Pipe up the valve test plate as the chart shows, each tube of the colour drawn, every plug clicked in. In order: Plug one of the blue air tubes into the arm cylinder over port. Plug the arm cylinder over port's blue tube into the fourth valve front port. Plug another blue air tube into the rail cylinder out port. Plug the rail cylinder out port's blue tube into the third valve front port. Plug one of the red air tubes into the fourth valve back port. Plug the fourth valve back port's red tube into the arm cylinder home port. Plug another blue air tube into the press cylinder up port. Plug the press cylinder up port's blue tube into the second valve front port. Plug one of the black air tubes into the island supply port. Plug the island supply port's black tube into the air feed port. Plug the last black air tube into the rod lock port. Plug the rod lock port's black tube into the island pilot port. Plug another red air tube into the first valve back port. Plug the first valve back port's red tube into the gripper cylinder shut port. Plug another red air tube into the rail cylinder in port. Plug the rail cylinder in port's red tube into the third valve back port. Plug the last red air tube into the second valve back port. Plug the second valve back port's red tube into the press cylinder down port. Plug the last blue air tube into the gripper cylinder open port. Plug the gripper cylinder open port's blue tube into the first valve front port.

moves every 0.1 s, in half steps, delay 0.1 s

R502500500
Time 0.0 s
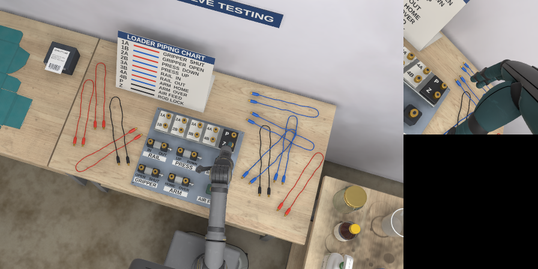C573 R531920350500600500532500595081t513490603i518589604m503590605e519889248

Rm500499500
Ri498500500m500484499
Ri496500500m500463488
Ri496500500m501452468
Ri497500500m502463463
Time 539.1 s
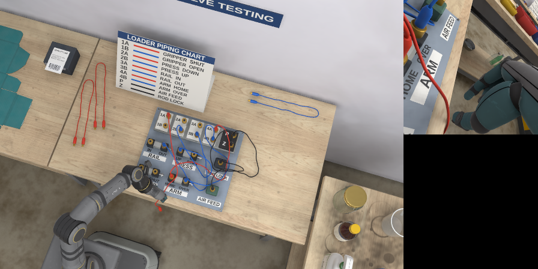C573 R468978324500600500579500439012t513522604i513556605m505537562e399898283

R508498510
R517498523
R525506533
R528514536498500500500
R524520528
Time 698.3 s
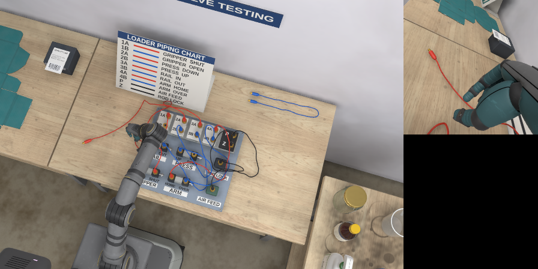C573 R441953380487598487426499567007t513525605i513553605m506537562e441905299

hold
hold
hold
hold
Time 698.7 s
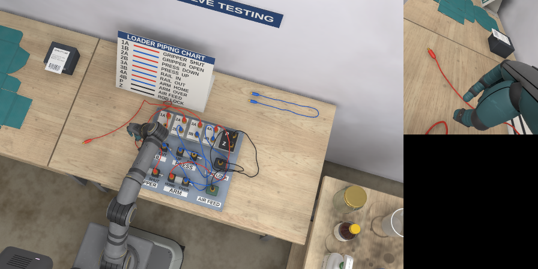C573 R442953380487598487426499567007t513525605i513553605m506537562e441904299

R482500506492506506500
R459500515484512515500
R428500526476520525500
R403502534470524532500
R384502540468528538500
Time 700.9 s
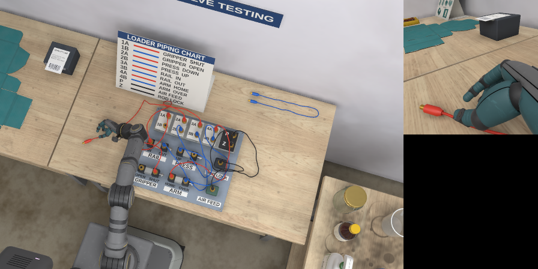C573 R400983393429563468458500591007t513525605i513553605m506537562e437923315

R459540482498498501500
R467538484
R478532489
hold
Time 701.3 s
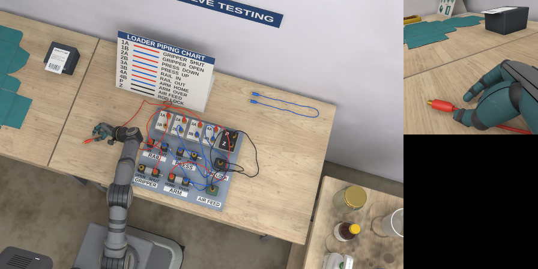C573 R394989391429562467458500591007t513525605i513553605m506537562e436923316

R497508497
hold
Rt499500500
hold
Rt498501500
Rt499505500i500496500
hold
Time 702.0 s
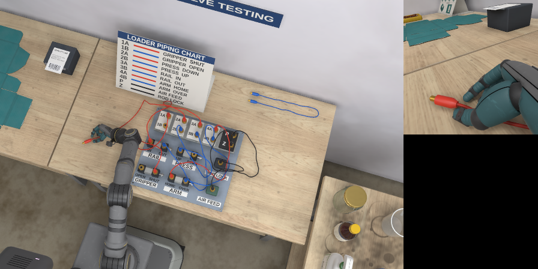C573 R393991390429562467458500591007t514526605i513553605m506537562e435924316

Rt499506500i500495500
Rt499506500i501494500
Rt499506500
Rt499506499i501494499
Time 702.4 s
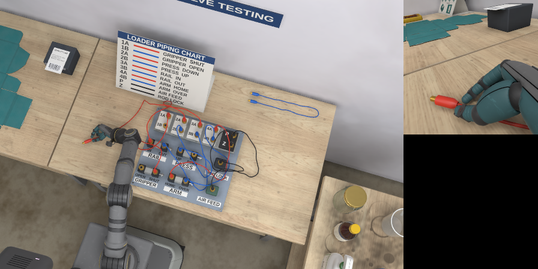C573 R393991390429562467458500591000t514531605i513549606m506537562e435924316

Rt498507499i500493499
Rt498507499
Rt498508499
Rt499508498i501493498
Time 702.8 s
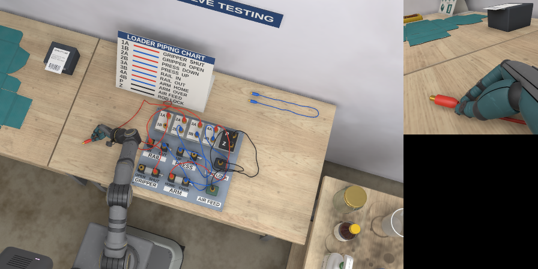C573 R393991390429562467458500591000t514533606i513546606m506537562e435924316

Rt499511496i502489496m500500497
Rt499512496i502488496
Ri502488496
Rm500500497
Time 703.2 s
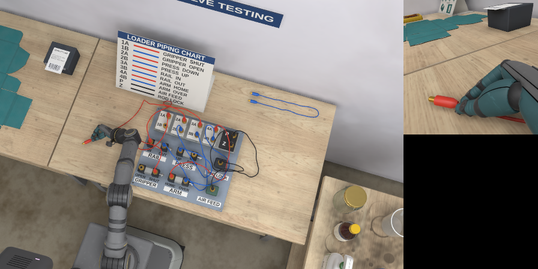C573 R393991390429562466458500591000t514534606i514547606m506537560e435924316

hold
Rm500500497
Rm500500497
hold
R502500500
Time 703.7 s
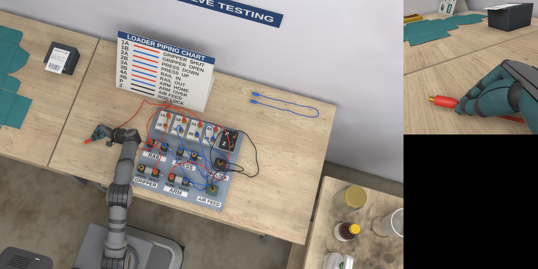C573 R393991390429562466458500591000t514534606i514547606m506537556e435924316

R501478502
R501450502
R500412500t499511497i502489497
R502384499t499510497i502490497m500500501
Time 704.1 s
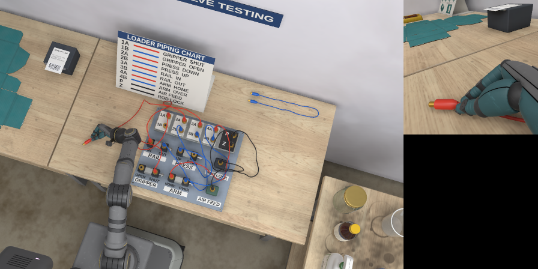C573 R393989390429562466458501591000t514534606i513547606m506537555e435922315

R507360498503500495500
R519350496507500489500m500500502
R547354491512498476500
R580372484516498467500
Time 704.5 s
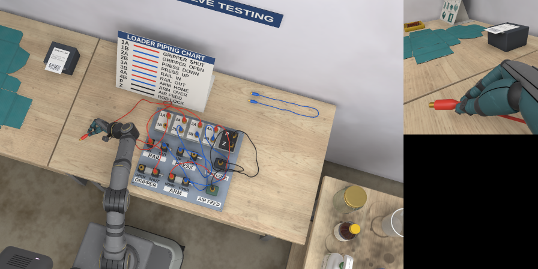C573 R394969390431564467458500591000t514534606i514547607m506537556e434913309

R612400479518498459500i501489497
R634428474520498458500t499511496i501488496m500500499
R648454474520498460500t499512496
R654474473519498461500
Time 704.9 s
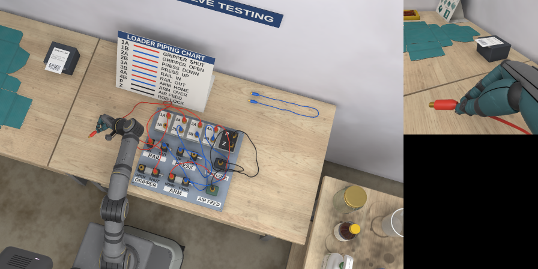C573 R409951388445580474457500590000t514534606i513546606m506537557e435905301

R657486472517498463500t499512497m500500499
R656494474517498463500t499511497i501491497e521488482
R657496472517498463500m500500501
R656498474517498463500
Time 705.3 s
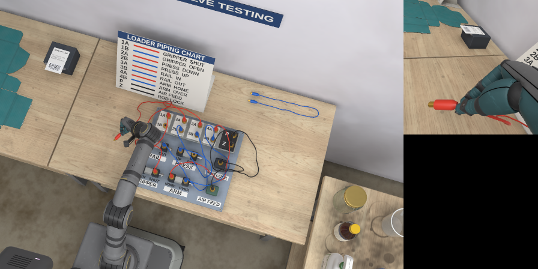C573 R434948384464592483456500590000t514534606i513546606m506537556e439902296

R657498472517498465500
R657498472517498465500
R657500472517498465500
R657500472517498463500
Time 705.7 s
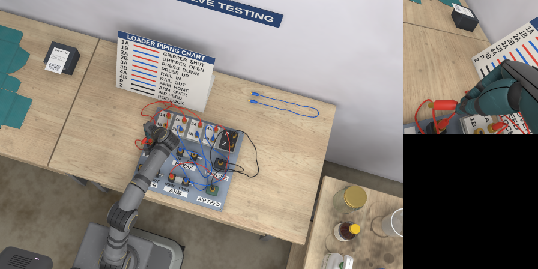C573 R460948380483598492455500589000t514534606i513546606m506537557e443901294

R654500473519498461500
R654500473520498460500
R653504473523498456500
R644516473523498454500
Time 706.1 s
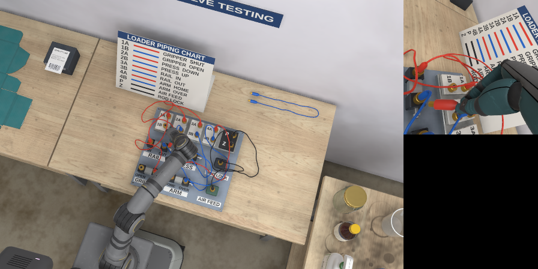C573 R485948376503600502454500589000t514534606i513546606m506537557e449902293

R610546479519498461500
R569578486515500473500
R532590493508500485500
R511580496e501504506
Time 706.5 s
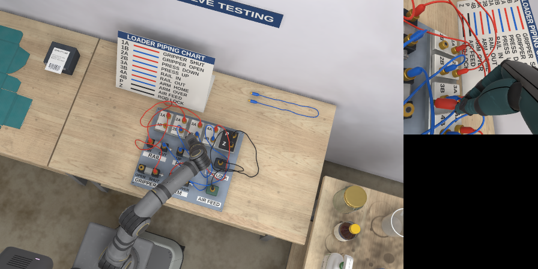C573 R506954372525596513453500588000t515534606i514546606m506537557e453903291

R502550499
R500526500
hold
hold
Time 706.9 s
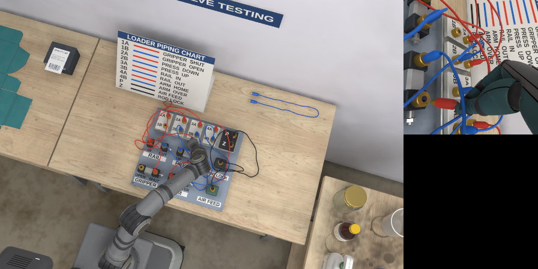C573 R507964372527595515453500588000t515534606i514546606m506537557e453903291

hold
hold
R495498497
R489496493
R488496491
